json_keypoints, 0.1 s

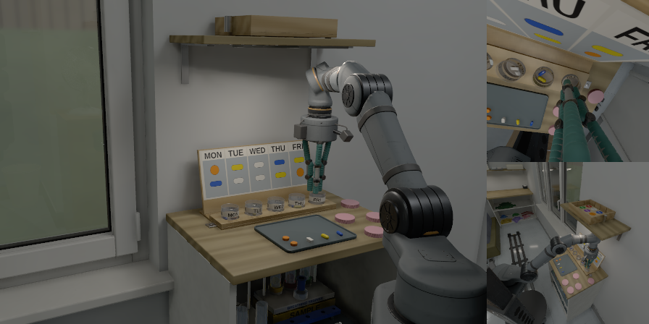R 325 -535 859, 0 0 -100, 25 -97 0, 14. Base. Camera 183 742 1253, 26 -93 -25, -96 -27 2
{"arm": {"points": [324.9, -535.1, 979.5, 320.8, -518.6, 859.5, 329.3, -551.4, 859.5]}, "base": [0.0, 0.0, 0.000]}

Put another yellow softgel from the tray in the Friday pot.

{"arm": {"points": [325.0, -535.1, 979.4, 321.3, -519.8, 859.4, 329.1, -549.9, 859.4]}, "base": [0.1, 0.2, 0.000]}
